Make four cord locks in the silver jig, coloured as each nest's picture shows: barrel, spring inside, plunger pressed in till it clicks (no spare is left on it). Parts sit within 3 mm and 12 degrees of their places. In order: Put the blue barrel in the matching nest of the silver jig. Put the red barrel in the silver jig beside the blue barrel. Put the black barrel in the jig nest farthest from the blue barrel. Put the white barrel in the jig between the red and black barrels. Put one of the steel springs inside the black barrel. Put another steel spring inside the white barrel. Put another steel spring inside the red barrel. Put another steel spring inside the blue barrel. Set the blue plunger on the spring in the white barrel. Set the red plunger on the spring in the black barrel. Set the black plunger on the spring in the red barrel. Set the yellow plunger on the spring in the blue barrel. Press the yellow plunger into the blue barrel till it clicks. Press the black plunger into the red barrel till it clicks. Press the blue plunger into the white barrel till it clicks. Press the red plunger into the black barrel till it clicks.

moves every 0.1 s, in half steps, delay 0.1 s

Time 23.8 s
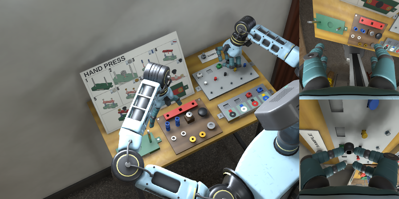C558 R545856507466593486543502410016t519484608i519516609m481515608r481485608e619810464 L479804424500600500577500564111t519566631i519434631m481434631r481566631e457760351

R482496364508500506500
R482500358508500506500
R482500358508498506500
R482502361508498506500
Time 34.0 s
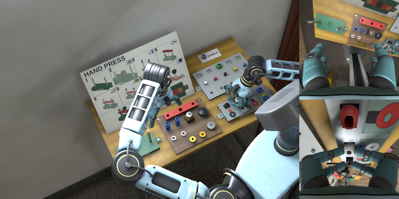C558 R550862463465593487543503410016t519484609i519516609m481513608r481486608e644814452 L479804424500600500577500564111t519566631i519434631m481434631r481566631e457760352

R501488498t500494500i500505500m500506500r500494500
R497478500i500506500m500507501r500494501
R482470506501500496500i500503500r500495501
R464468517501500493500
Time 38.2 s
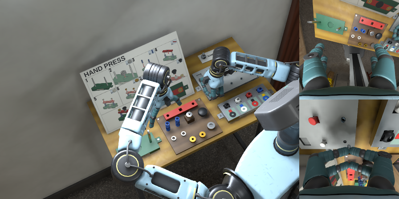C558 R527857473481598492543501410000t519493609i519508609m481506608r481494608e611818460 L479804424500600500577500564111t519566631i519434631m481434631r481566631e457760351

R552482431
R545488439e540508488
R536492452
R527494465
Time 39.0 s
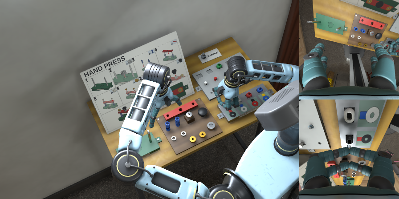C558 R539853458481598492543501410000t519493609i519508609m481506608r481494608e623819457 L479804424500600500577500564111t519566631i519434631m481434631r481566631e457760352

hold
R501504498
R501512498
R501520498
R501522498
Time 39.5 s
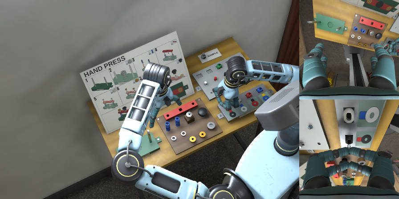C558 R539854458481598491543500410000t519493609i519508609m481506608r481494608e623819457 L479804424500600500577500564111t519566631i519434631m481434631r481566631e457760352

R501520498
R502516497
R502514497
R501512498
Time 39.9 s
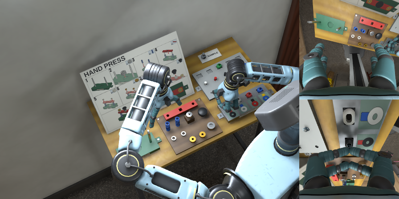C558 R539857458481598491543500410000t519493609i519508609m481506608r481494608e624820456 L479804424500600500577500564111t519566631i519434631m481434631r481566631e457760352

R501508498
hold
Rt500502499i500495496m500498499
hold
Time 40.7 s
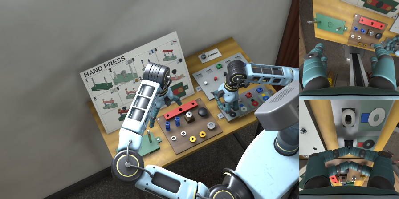C558 R539859458481598491543500410000t519493609i519508609m481506608r481494608e624820456 L479804424500600500577500564111t519566631i519434631m481434631r481566631e457760352

R501498498t500496500i500505500m500504500r500496500
R501490498t500492500i500508500m500508501r500492501
R500482500t500493500
R498478516t500495500m500506501r500494501
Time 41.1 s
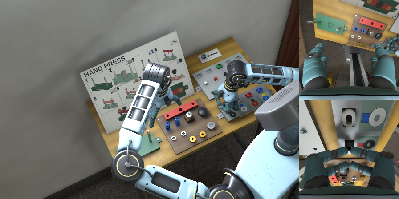C558 R539859458481598491543500410006t519489609i519512609m481510608r481490608e624820456 L479804424500600500577500564111t519566631i519434631m481434631r481566631e457760352

R496478535
R493488561
R491496579
R488508590
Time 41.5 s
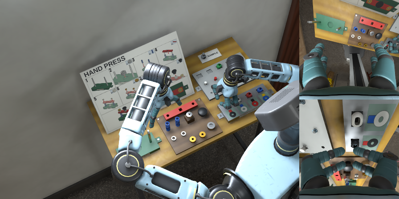C558 R538856463481598491543500410015t519484609i519516609m481516609r481484609e623818458 L479804424500600500577500564111t519566631i519434631m481434631r481566631e457760352

R488514590
R491526572
R495532552
R498534529
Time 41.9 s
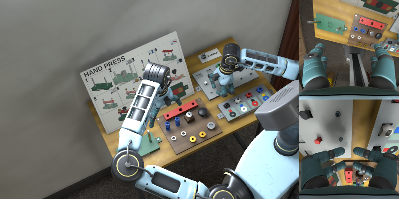C558 R536859478482598490543499410015t519484609i519516609m481516609r481484609e619817460 L479804424500600500577500564111t519566631i519434631m481434631r481566631e457760352

R499528512
hold
hold
hold
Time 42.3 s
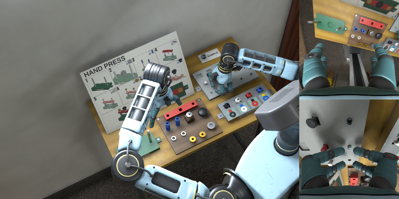C558 R536864482482598491543500410015t519484609i519516609m481516609r481484609e617817460 L479804424500600500577500564111t519566631i519434631m481434631r481566631e457760351

R502500497
hold
hold
Rt500505500i500495499m500495500r500505500
hold
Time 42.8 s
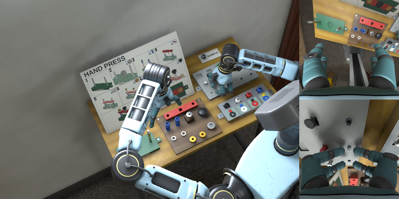C558 R536864482481598491543500410015t519484609i519516609m481516609r481484609e618817460 L479804424500600500577500564111t519566631i519434631m481434631r481566631e457760351

Rt500505500i500495500
Rt500505500i500495500m500495500r500505500
Rt500505500i500495500m500495500r500505500
Rt500505500i500495500m500495500r500505500
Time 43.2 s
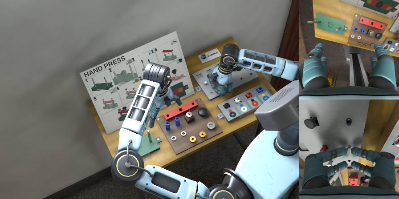C558 R536864482481598491543500410005t519490609i519511609m481511609r481489609e618817460 L479804424500600500577500564111t519566631i519434631m481434631r481566631e457760351

Rt500504500i500495500m500495500r500505500
Rt500501499i500499499m500499499r500501499
R500498500t500502498i500496497m500497498r500503498
R500496500i500496496m500497497r500503497
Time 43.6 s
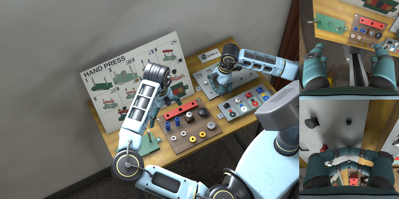C558 R536864482481598491543500410000t519493610i519508610m481507609r481493609e618817460 L479804424500600500577500564111t519566631i519434631m481434631r481566631e457760351

R500492497t500503498i500495497
R500486497m500497498r500503498
R504478495
R509468489
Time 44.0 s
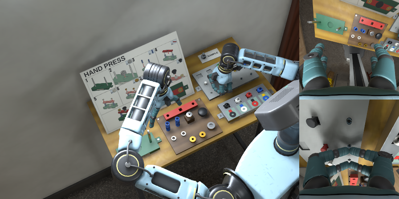C558 R536863482481598491543500410000t519493609i519508609m481506608r481494608e618817460 L479804424500600500577500564111t519566631i519434631m481434631r481566631e457760352

R520462475
R535462459
R547470443
R556476435e560498486
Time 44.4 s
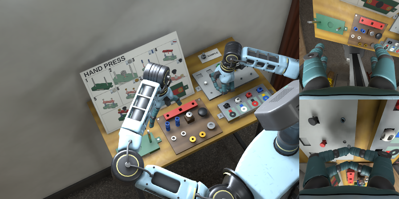C558 R539857478481598492543501410000t519493609i519508609m481506608r481494608e621816460 L479804424500600500577500564111t519566631i519434631m481434631r481566631e457760351

R555484434
R549488442
R537492453
R527494465
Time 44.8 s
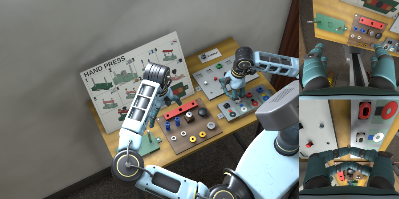C558 R548854468481598492543501410000t519493609i519508609m481506608r481494608e632815458 L479804424500600500577500564111t519566631i519434631m481434631r481566631e457760352

R517496478
hold
hold
hold
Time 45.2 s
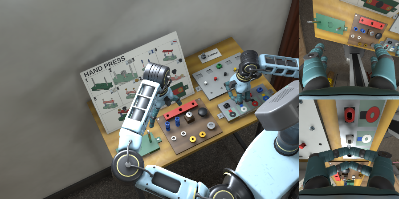C558 R551853464481598492543501410000t519493609i519508609m481506608r481494608e636814457 L479804424500600500577500564111t519566631i519434631m481434631r481566631e457760352

hold
R501504498
R501512498
R501520498
R500522497
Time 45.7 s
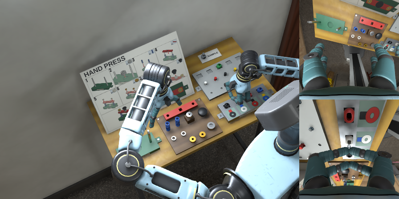C558 R551854464481598491543500410000t519493609i519508609m481506608r481494608e636814457 L479804424500600500577500564111t519566631i519434631m481434631r481566631e457760352

R500520497
R500516497
R501514498
R501512498
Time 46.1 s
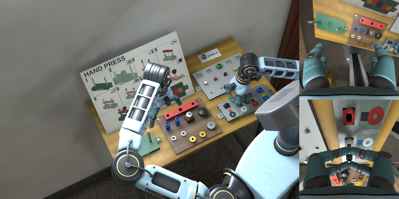C558 R551858463481598491543500410000t519493609i519508609m481506608r481494608e636815456 L479804424500600500577500564111t519566631i519434631m481434631r481566631e457760352

hold
hold
hold
hold
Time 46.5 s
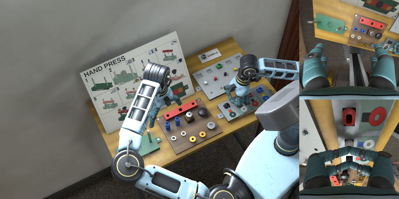C558 R551859463481598491543500410000t519493609i519508609m481506608r481494608e636815456 L479804424500600500577500564111t519566631i519434631m481434631r481566631e457760352

R501500498t500502499i500497498m500498499r500502499
R501502498t500501500i500500501m500500501r500501500
Rt500498500i500502500m500502500r500498500
R501498498t500495500i500505500m500505500r500495500
R501490498t500491500i500508500m500508500r500491500
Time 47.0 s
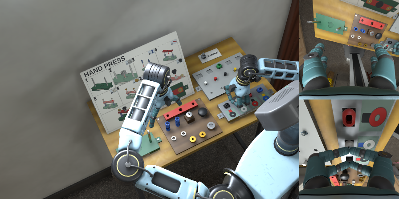C558 R551860464481598491543500410000t519493609i519508610m481507609r481493609e637815455 L479804424500600500577500564111t519566631i519434631m481434631r481566631e457760352

R502480501i500507499m500508500
R507476521
R511478544
R519488573i500501500
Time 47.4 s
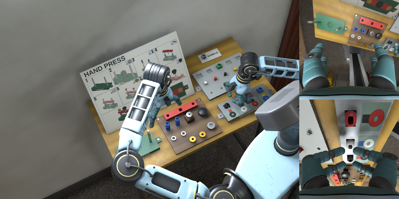C558 R552857466481598491543500410015t519484609i519516609m481515609r481485609e637814456 L479804424500600500577500564111t519566631i519434631m481434631r481566631e457760352

R524498593
R527508605
R527514605
R522524586
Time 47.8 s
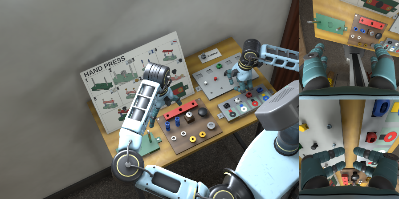C558 R555857479481598491543500410015t519484610i519516609m481516609r481484609e637811458 L479804424500600500577500564111t519566631i519434631m481434631r481566631e457760352

R516532564
R510534536
R506530515
R503518502
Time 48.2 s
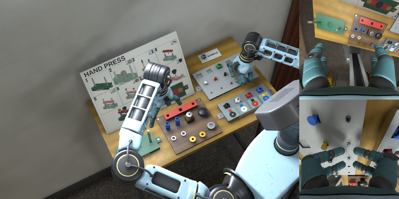C558 R558862493481598491543500410015t519484610i519516609m481516609r481484609e635811459 L479804424500600500577500564111t519566631i519434631m481434631r481566631e457760351

hold
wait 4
R500498497
R498498496
hold
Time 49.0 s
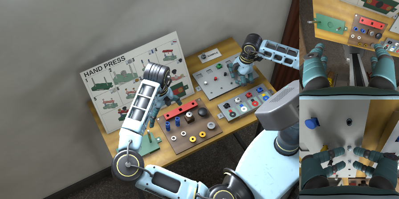C558 R558864493481598491543500410015t519484610i519516609m481516609r481484609e635812459 L479804424500600500577500564111t519566631i519434631m481434631r481566631e457760352

hold
hold
Rt500505500i500495500m500495500r500505500
R501498498
Rt500505500i500495500
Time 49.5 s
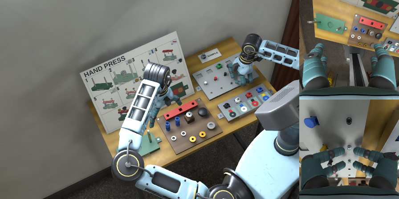C558 R558864493481598491543500410014t519485610i519516609m481515609r481485609e635812459 L479804424500600500577500564111t519566631i519434631m481434631r481566631e457760352

Rt500505499i500495500m500495500r500505500
Rt500505499i500495500m500495500r500505500
Rt500505500i500495500m500495500r500505500
R501498498t500504500i500495500m500495500r500505500
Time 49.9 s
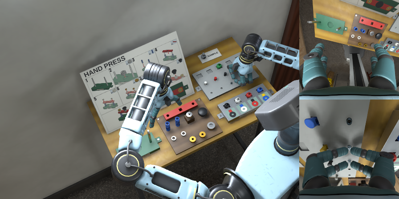C558 R558864493481598491543500410001t519492609i519509609m481509609r481491609e635812459 L479804424500600500577500564111t519566631i519434631m481434631r481566631e457760352

R501496498t500501500i500499499m500499499r500501499
R501494498t500502498i500496497m500497498r500503498
R500490497t500502497i500496496m500497497r500503497
R501482496t500503497i500495496m500496497r500504497
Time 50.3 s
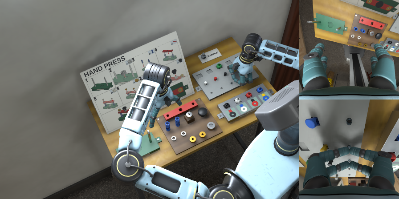C558 R558864493481598491543500410000t519493610i519508610m481507609r481493609e635811459 L479804424500600500577500564111t519566631i519434631m481434631r481566631e457760352

R503472490
R505464481i500495497
R509462459t500503498
R514466437
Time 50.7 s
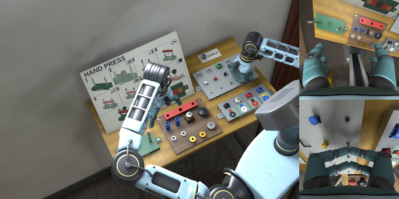C558 R559860491481598491543500410000t519493609i519508609m481506608r481494608e636810459 L479804424500600500577500564111t519566631i519434631m481434631r481566631e457760352

R518472420
R518480415
R518486420
R513490431
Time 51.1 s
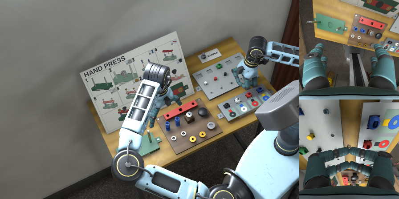C558 R561855480481598492543501410000t519493609i519508610m481506608r481494608e643807457 L479804424500600500577500564111t519566631i519434631m481434631r481566631e457760352

R510492449
R507494465
R506496479
hold
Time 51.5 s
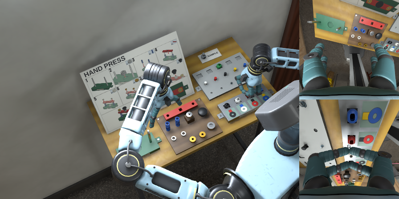C558 R563853470481598492543501410000t519493609i519508610m481506608r481494608e648804456 L479804424500600500577500564111t519566631i519434631m481434631r481566631e457760352

hold
hold
R500506497
R500512497
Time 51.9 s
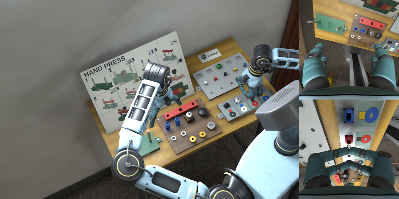C558 R564853469481598491543500410000t519493609i519508610m481506608r481494608e648803456 L479804424500600500577500564111t519566631i519434631m481434631r481566631e457760352

R500518497
R500522497e495516493
R500520497
R501518498
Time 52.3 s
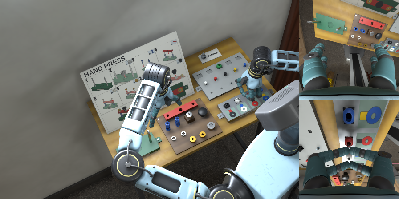C558 R563856469481598491543500410000t519493609i519508610m481506608r481494608e648805455 L479804424500600500577500564111t519566631i519434631m481434631r481566631e457760352

R501514498
R501512498
R500508497
hold
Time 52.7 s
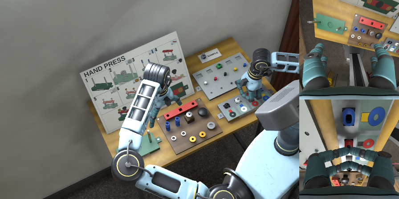C558 R563859469481598491543500410000t519493609i519508610m481506608r481494608e648806454 L479804424500600500577500564111t519566631i519434631m481434631r481566631e457760352

hold
hold
Rt500502499i500496497m500497499r500503499
R501500498t500501500i500499499m500499500r500501500
Rt500499500i500501500m500501500r500499500
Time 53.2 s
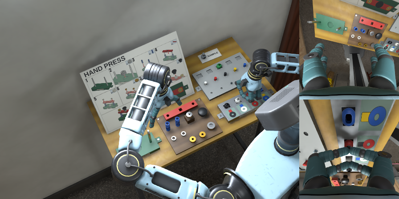C558 R563859469481598491543500410000t519493609i519508610m481506608r481494608e648806454 L479804424500600500577500564111t519566631i519434631m481434631r481566631e457760352

R501498498t500497500i500504500m500503500r500497500
R501490498t500493500i500507500m500506500r500493500
R502480501t500492500i500508500m500508500r500492500
R505476519m500507500r500493500
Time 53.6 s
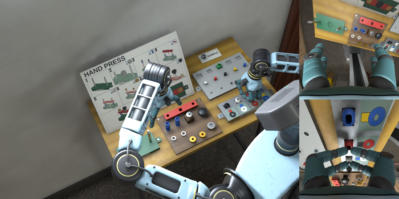C558 R564859469481598491543500410006t519489609i519512610m481510609r481490609e648806454 L479804424500600500577500564111t519566631i519434631m481434631r481566631e457760352

R509478543
R516488574
R521498593t500499500
R522508604
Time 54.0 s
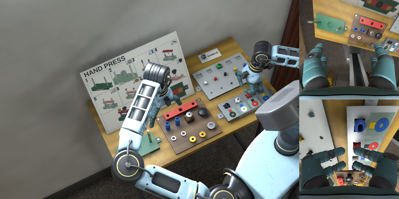C558 R565856478481598491543500410016t519484609i519516610m481516609r481485609e647805455 L479804424500600500577500564111t519566631i519434631m481434631r481566631e457760352

R522514601
R520524584
R516532561
R510534536
